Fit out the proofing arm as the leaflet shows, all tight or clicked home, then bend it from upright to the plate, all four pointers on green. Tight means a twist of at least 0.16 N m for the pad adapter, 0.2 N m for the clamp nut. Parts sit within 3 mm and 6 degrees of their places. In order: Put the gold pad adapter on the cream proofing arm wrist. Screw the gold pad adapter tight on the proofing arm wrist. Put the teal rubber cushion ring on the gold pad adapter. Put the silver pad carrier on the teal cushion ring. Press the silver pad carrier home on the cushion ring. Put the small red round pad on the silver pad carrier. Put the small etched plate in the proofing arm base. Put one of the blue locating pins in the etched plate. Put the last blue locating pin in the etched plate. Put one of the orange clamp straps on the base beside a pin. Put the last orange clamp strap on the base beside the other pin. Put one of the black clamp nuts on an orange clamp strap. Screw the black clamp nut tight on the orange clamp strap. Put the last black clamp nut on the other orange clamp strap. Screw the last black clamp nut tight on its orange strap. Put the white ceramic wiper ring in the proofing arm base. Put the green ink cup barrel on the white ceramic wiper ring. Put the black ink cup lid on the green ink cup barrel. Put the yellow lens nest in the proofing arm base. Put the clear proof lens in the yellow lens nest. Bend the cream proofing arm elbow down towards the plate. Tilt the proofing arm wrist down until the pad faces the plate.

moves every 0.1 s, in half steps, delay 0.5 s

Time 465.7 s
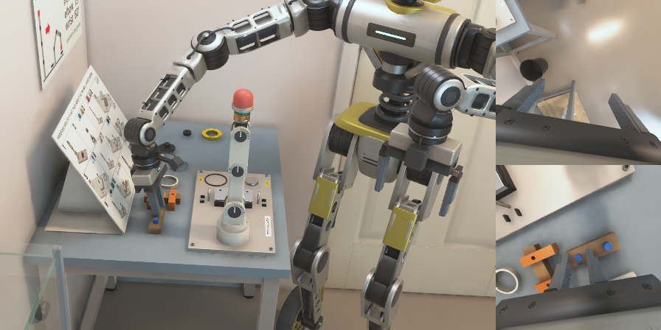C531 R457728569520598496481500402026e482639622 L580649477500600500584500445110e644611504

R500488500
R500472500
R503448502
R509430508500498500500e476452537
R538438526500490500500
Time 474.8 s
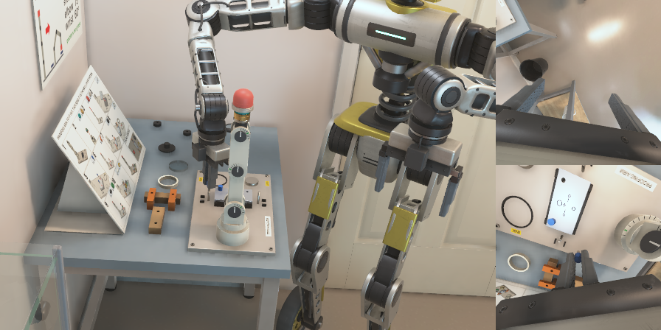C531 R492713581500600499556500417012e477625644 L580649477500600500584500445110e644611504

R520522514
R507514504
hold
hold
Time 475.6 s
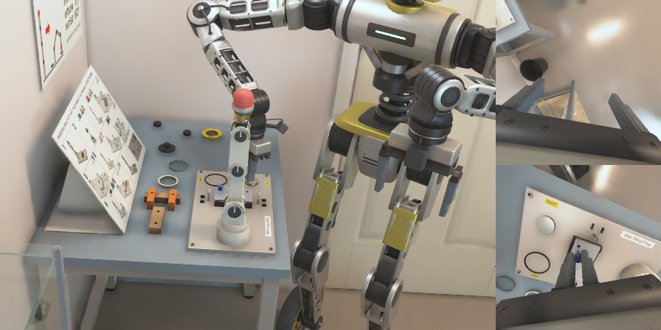C531 R512716594500600500556500417012e477628648 L580649477500600500584500445110e644611504

R500514500
hold
hold
R500506500
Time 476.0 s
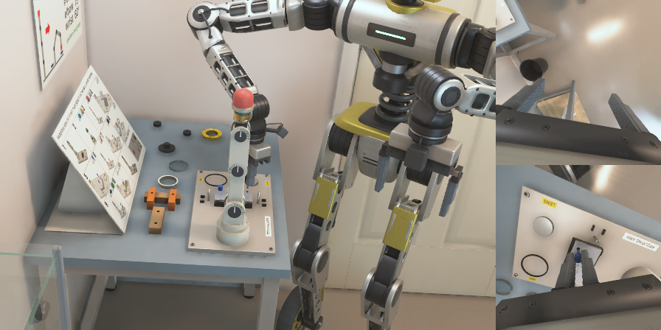C531 R512721594500600500556500417012e478630646 L580649477500600500584500445110e644611504

R500514500
R500518500
R500516500
Re499498490
R500502500
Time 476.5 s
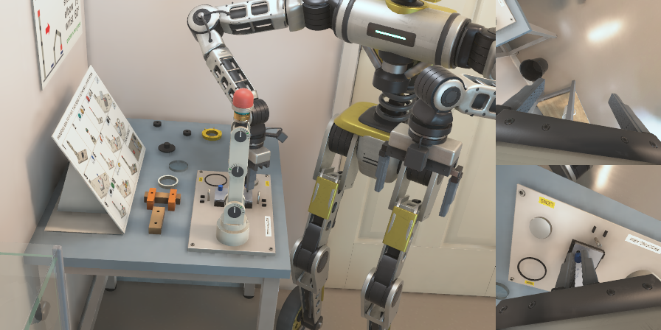C531 R512723594500600500556500417012e478631646 L580649477500600500584500445110e644611504

hold
hold
R500502500500500500515
R500502500500500500511
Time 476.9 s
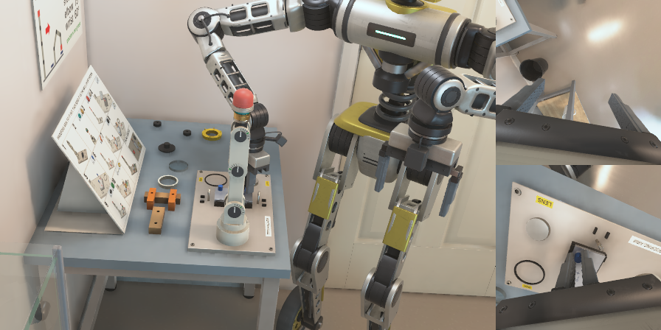C531 R512726594500600500556500417012e478632644 L580649477500600500584500445110e644611504

hold
hold
R500494500
R500482500
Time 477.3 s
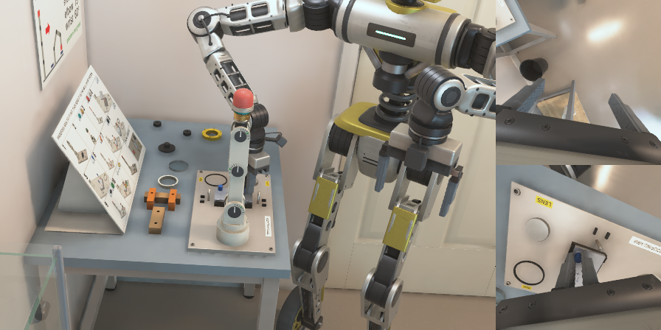C531 R512726594500600500556500417012e478632644 L580649477500600500584500445110e644611504

R492470498500496500500
R481458493500488500504
R464464491502480501500
R451482485500472500500
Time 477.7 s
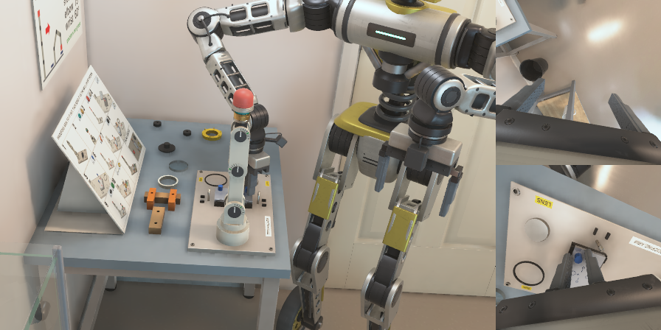C531 R513726594500600500556500417023e478632644 L580649477500600500584500445110e644611504

R440496484500466500500
R438500483500464500500
R439502481500466500500
R439500481500466500504
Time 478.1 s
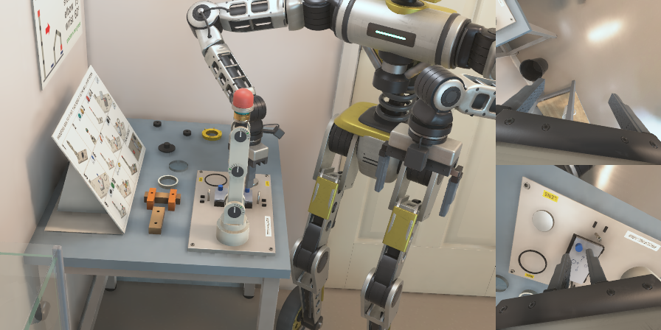C531 R510719593500600500561500421027e477629646 L580649477500600500584500445110e644611504

R441500482500464500500
R440500484499464502500
R438500483499464502500
R438500483500464500500
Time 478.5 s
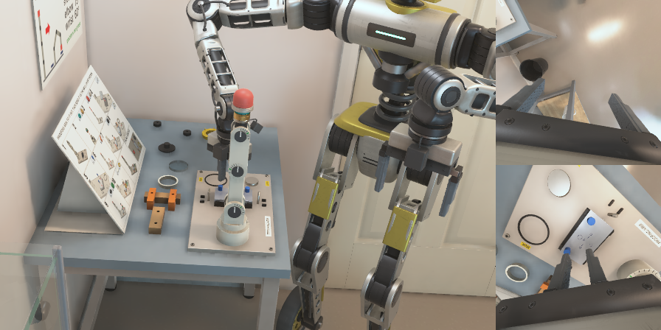C531 R497718590500600500579500438027e477625648 L580649477500600500584500445110e644611504

R441500482500464500500
R441500482500464500500e498496476
R443500483499466502505
R446502485499470502500
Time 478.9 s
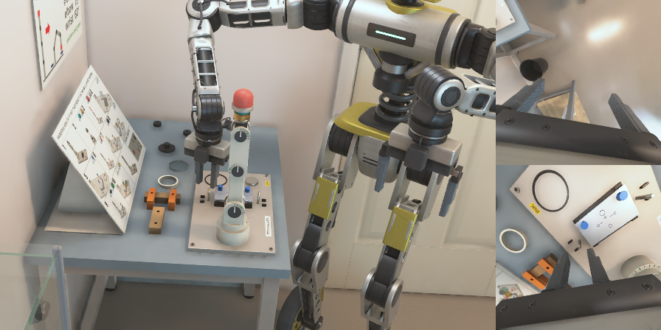C531 R482718586500600500593500464031e477624646 L580649477500600500584500445110e644611504

R460508489500478500500
R478516494502488501497
R491518499
R497510501499498502500
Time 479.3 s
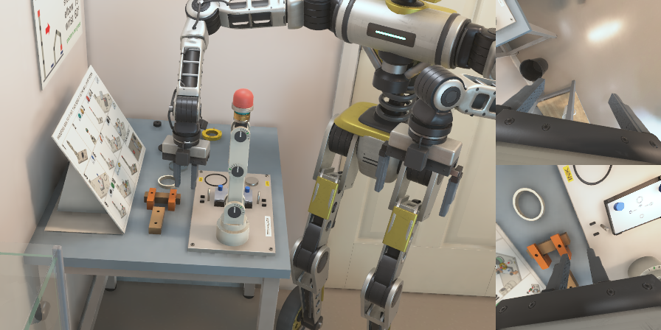C531 R470718582501600500599499487031e476624643 L580649477500600500584500445110e644611504

R500502500
R500500500500500500500
R500500500
hold
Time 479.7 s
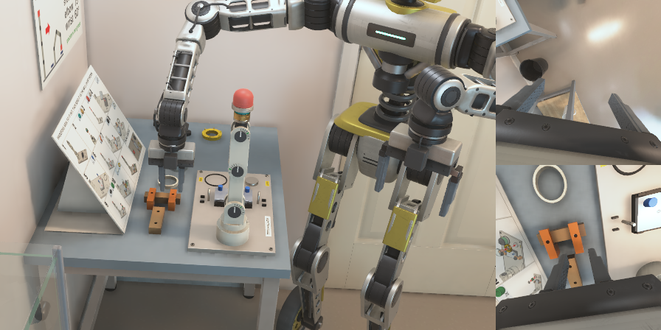C531 R463720580500600500600500501033e476625639 L580649477500600500584500445110e644611504

hold
R501510503
R502520504500502500500
R504534505
R502542504
R501538503
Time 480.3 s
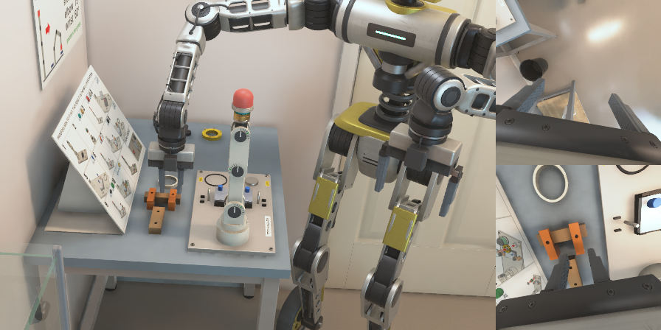C531 R463721580500600500600500501033e477626638 L580649477500600500584500445110e644611504

R500526500
R501514498
R500504500
hold
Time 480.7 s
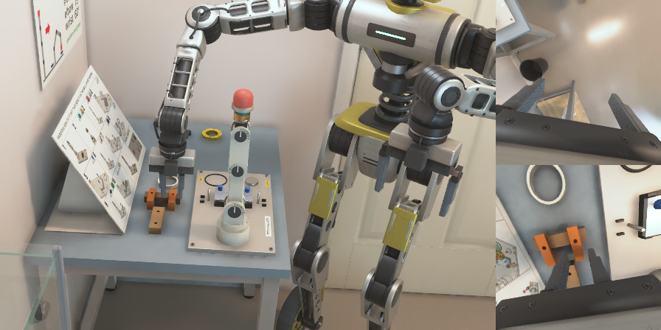C531 R464728581500600500600500500033e477629637 L580649477500600500584500445110e644611504

R499500502500502500474
R500500500
hold
hold
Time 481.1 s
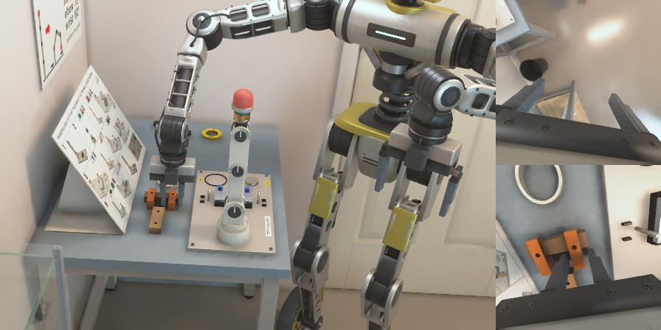C531 R464731581500600500600500501033e478631635 L580649477500600500584500445110e644611504

R500498500
R500486500
R500470500
R500444500
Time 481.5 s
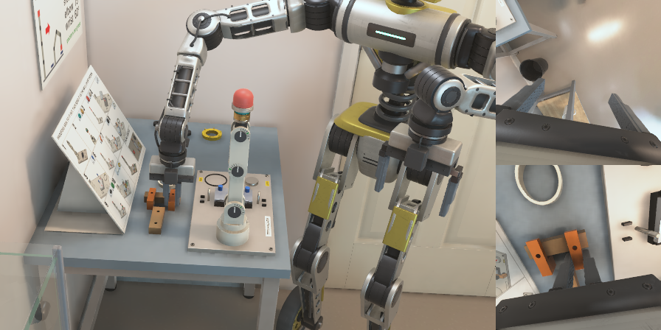C531 R464731581500600500600500500016e478631635 L580649477500600500584500445110e644611504

R500424500500502500500e491458527
R505434503500516500500
R511456504501530498500
R513480505501536498500
R516494505500536500500
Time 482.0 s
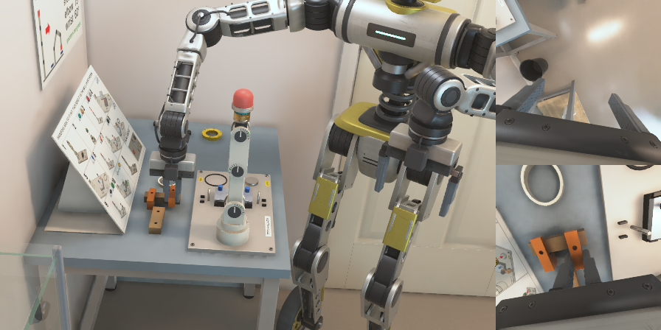C531 R464727581500600500600500500016e477629637 L580649477500600500584500445110e644611504

R515500506500538500500
R515500506500538500500
R516500505500536500500
R516500505500536500500
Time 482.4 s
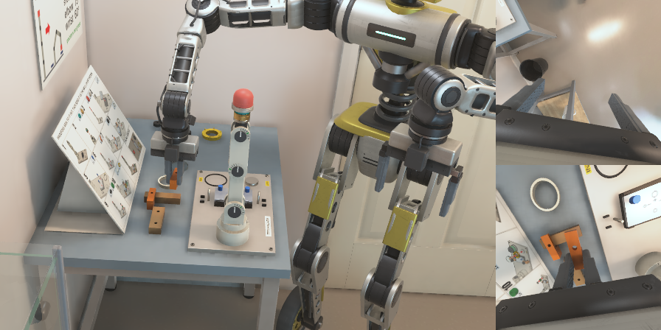C531 R465714582500600500599500484016e476623642 L580649477500600500584500445110e644611504

R515500506500538500500
R515500506500538500500
R515500506500538500500e500494504
R515500506500538500500
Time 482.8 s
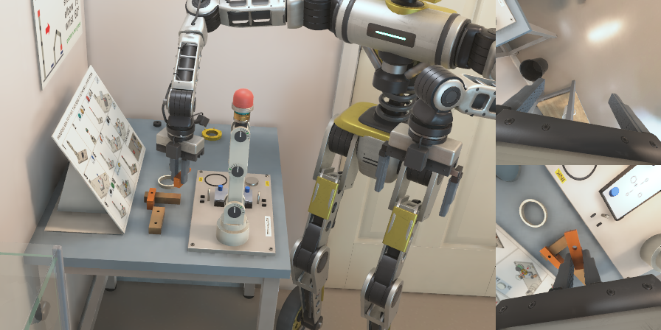C531 R469714583500600500589500454016e476622645 L580649477500600500584500445110e644611504

R514500504498536499500
R516500505498536499500
R513500505500538500500
R515500506500538500500
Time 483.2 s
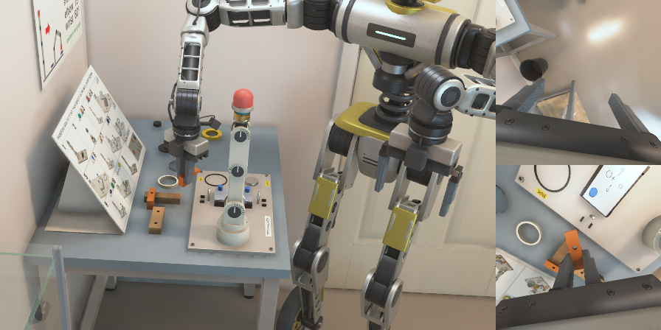C531 R472714584500600500575500434016e476623646 L580649477500600500584500445110e644611504

R515500506500538500500
R515500506501538498500
R513500505501536498500
R516500505500536500500
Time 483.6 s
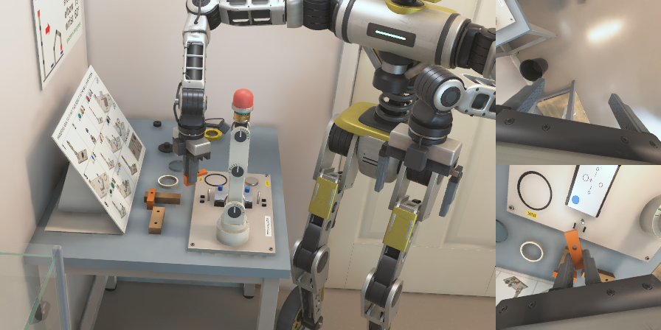C531 R475714586500600500550500413016e476622648 L580649477500600500584500445110e644611504

R516500505500534500500
R511502504500530500500e499496497
R507512504500520500500
R503518502500510500500
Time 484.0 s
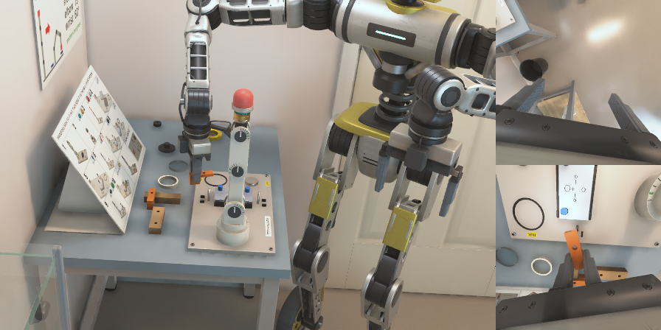C531 R478714587500600500523500403016e477623649 L580649477500600500584500445110e644611504

R502514501500504500500
hold
hold
hold
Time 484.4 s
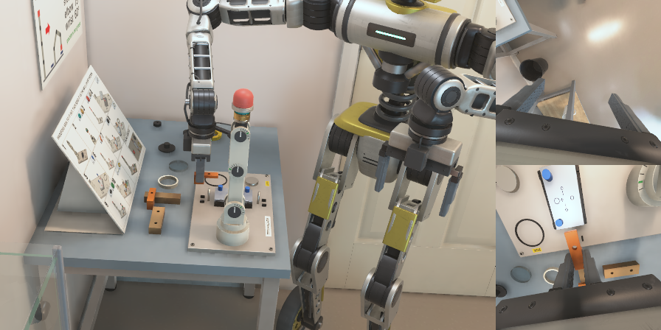C531 R481715588500600500503500400016e477623649 L580649477500600500584500445110e644611504

R500508500
R500516500499500497500
R500526500
R500530500
R500526500
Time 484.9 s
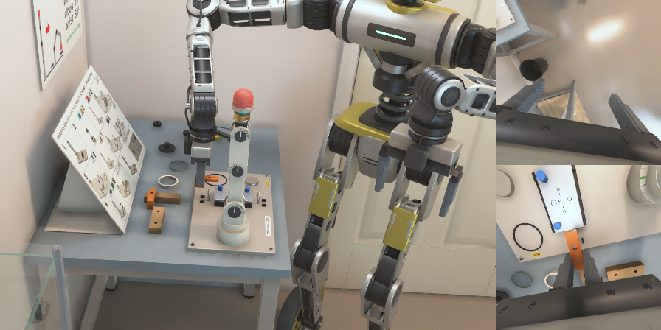C531 R481717588500600500500500400016e477623649 L580649477500600500584500445110e644611504

R500516500
hold
hold
hold
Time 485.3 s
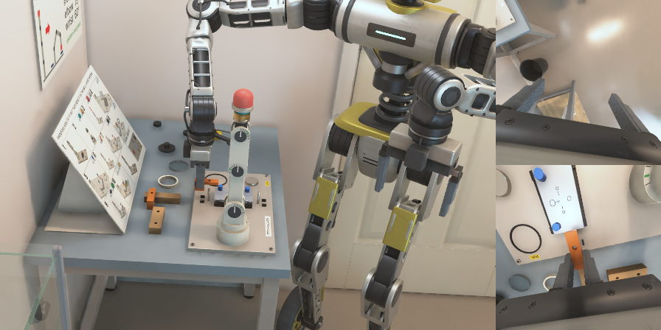C531 R481720588501600500500500400016e477625647 L580649477500600500584500445110e644611504

R500508500
R500516500
R500520500
R500516500
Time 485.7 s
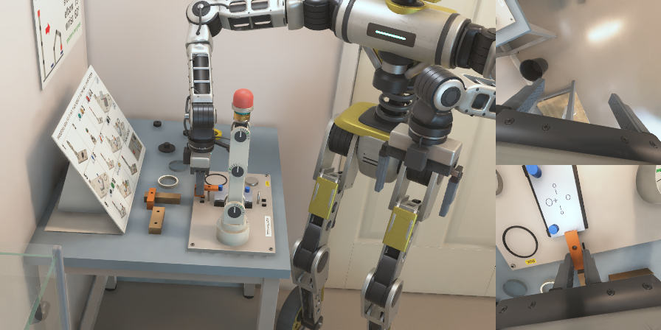C531 R481724588501600499500499400016e477627646 L580649477500600500584500445110e644611504

R500510500
hold
hold
R500502500500500500515
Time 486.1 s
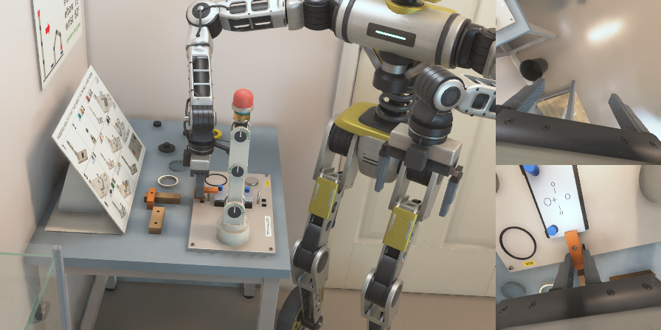C531 R481727588501600499500499400016e477628645 L580649477500600500584500445110e644611504

R500502500500500500511
hold
hold
R500492500
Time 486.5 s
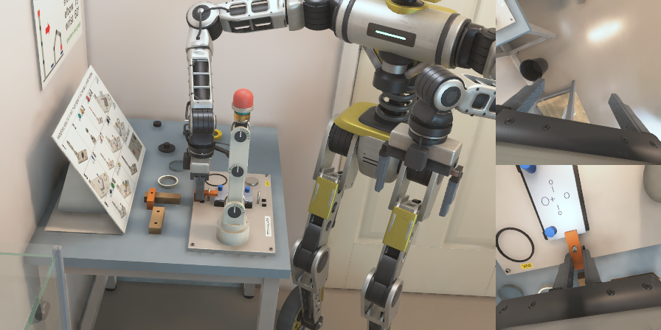C531 R481728588501600500500500400016e477628644 L580649477500600500584500445110e644611504

R500482500
R499464490500498500500
R497446477500492500500
R495450453500482500500
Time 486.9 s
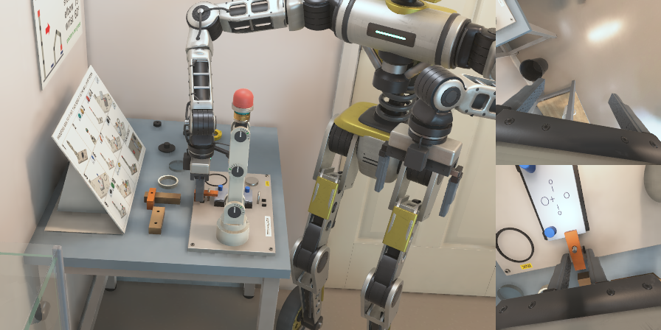C531 R481729588501600500500500400027e477629644 L580649477500600500584500445110e644611504

R490474429500472500500e497496441
R486494420500466500504
R483498430500464500500
R482500448500464500500
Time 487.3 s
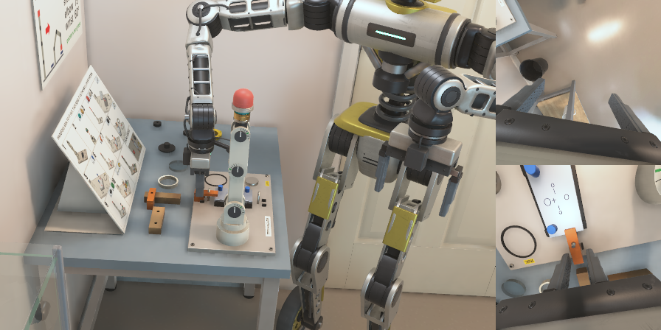C531 R481723586501600500501500400027e477627645 L580649477500600500584500445110e644611504

R479500465500464500500
R476500482499464502500
R473500498499464502500
R472500509500464500503
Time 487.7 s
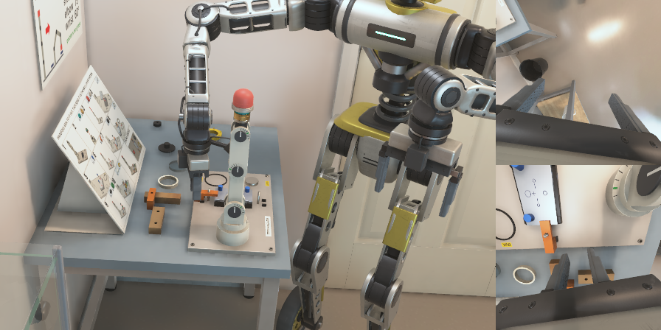C531 R478718570501600500526500404031e477626633 L580649477500600500584500445110e644611504

R469500517500464500500
R470500520499464502497
R470500520499464502500
R470500520500464500500e498492508
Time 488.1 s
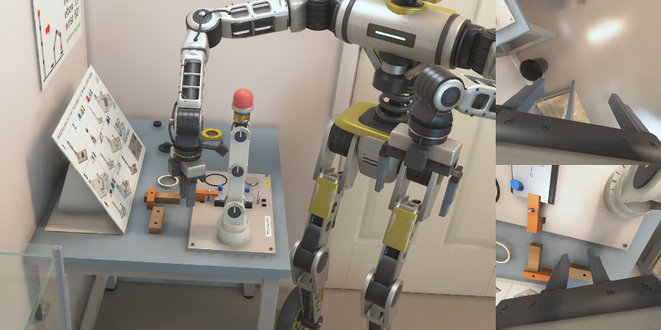C531 R473718566501600500552500414031e478627628 L580649477500600500584500445110e644611504

R470500520500464500500
R470500520500464500500
R470502520500464500500
R470500520500462500500
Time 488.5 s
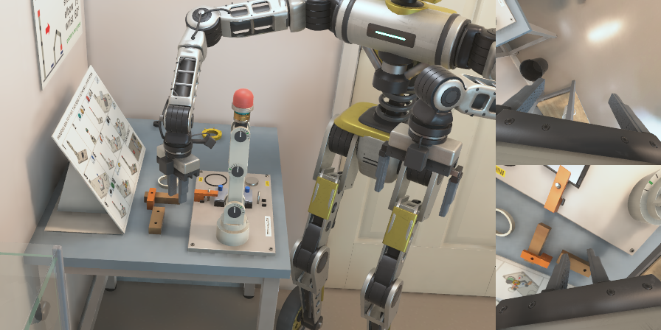C531 R467718569500600500571500429031e477627631 L580649477500600500584500445110e644611504

R470500520500462500500
R472500521500464500505
R472500521499464502500
R471500518499466502497
